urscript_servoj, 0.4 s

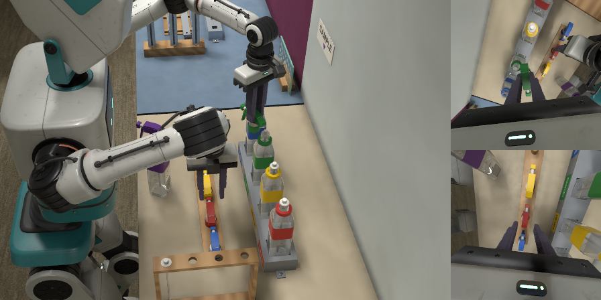R joints 116 6 -128 105 111 -52 -7, 383 -22 138, 0 0 -100, 100 -1 0, 44. L joints 111 21 -102 77 111 -91 -4, 516 98 309, -1 0 -100, -85 -53 1, 20. Torso joints 347. Base. Camera 268 -1012 1241, 11 72 -68, 99 -13 2
servoj([2.0256, 0.1057, -2.2381, 1.8363, 1.9404, -0.9067, -0.1174]) # right
rq_move(167) # right
servoj([1.9452, 0.3585, -1.7767, 1.3415, 1.9341, -1.5901, -0.0669]) # left
rq_move(215) # left
set_torso([0.347])
set_base([0.000, 0.000, 0.0000])

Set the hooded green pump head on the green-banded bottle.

servoj([1.9175, 0.0967, -2.2524, 1.8132, 1.8232, -0.8866, -0.0587]) # right
servoj([1.9234, 0.2675, -1.7886, 1.1975, 1.9298, -1.5889, -0.0282]) # left
rq_move(235) # left
